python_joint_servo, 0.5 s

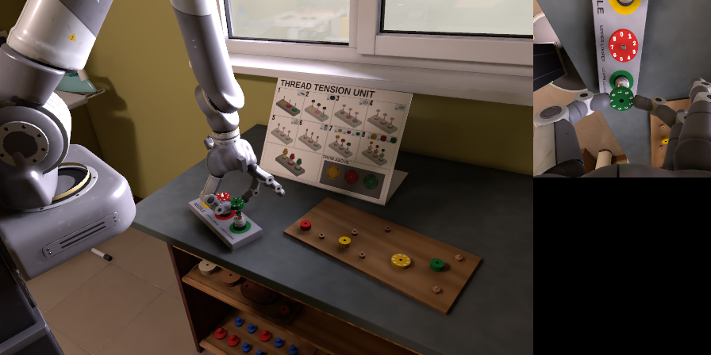R joints 21 32 22 136 -47 21 41, 421 -1 853, 0 0 -100, 99 -13 0, 34, tips 0 -30 157, 30 111 168, 0 27 159, -30 111 168. Torso joints 801. Camera -31 -678 1406, 54 66 -51, 74 -67 -9
arm.servo_j([0.368, 0.560, 0.389, 2.377, -0.818, 0.360, 0.709])
arm.gripper.move(0.034)
arm.move_thumb(0.000, -0.030, 0.157)
arm.move_index(0.030, 0.111, 0.168)
arm.move_middle(0.000, 0.027, 0.159)
arm.move_ring(-0.030, 0.111, 0.168)
torso.move(0.801)

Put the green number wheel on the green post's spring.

arm.servo_j([0.310, 0.601, 0.324, 2.370, -0.847, 0.305, 0.767])
arm.gripper.move(0.032)
